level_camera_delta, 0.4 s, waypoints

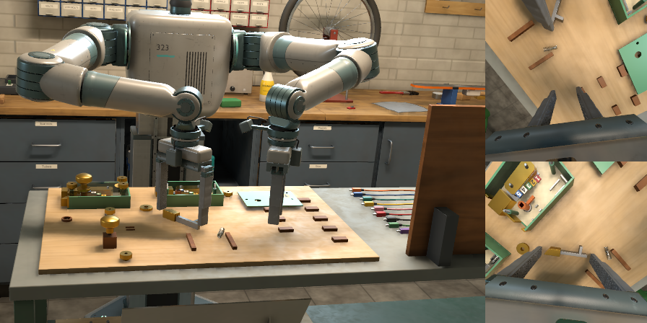R -102 561 1445, 0 100 0, 78 0 -63, 122. L 113 531 1394, 0 100 0, 17 0 99, 52. Base. Camera 1481, 2 28 96, 100 -7 0

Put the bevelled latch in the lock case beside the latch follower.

R499510500500500500477 L500500500 B500500500
